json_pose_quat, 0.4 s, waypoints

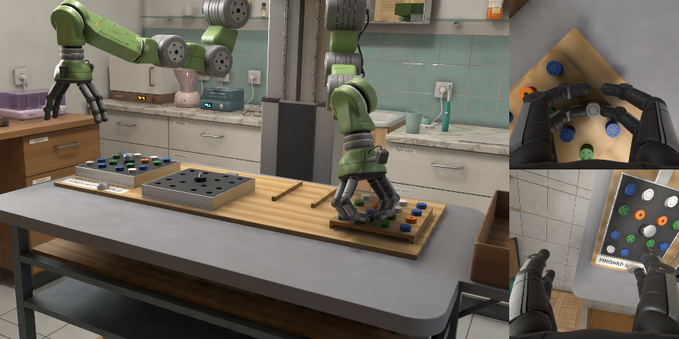R 581 -365 171, 0 0 -100, -26 97 0, 126, tips 18 -74 147, 18 74 147, -18 74 147, -18 -74 147. L 613 455 36, 26 27 -93, 72 -70 0, 13, tips 18 16 130, 18 -13 129, -18 -18 130, -18 16 130. Base. Camera 1613 719 390, -86 -45 -24, -47 88 3
{"right": {"position": [0.581, -0.365, 0.171], "rotation": [0.001, 0.130, -0.991, 0.000], "gripper": 0.126, "thumb": [0.018, -0.074, 0.147], "index": [0.018, 0.074, 0.147], "middle": [-0.018, 0.074, 0.147], "ring": [-0.018, -0.074, 0.147]}, "left": {"position": [0.613, 0.455, 0.036], "rotation": [0.076, -0.904, -0.383, -0.177], "gripper": 0.013, "thumb": [0.018, 0.016, 0.130], "index": [0.018, -0.013, 0.129], "middle": [-0.018, -0.018, 0.130], "ring": [-0.018, 0.016, 0.130]}, "base": [0.000, 0.000, 0.000]}

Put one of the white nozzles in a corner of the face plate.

{"right": {"position": [0.581, -0.364, 0.171]}, "left": {"position": [0.614, 0.442, 0.076], "gripper": 0.006, "thumb": [0.018, 0.013, 0.128], "index": [0.018, -0.009, 0.126], "middle": [-0.018, -0.010, 0.127], "ring": [-0.018, 0.009, 0.126]}}
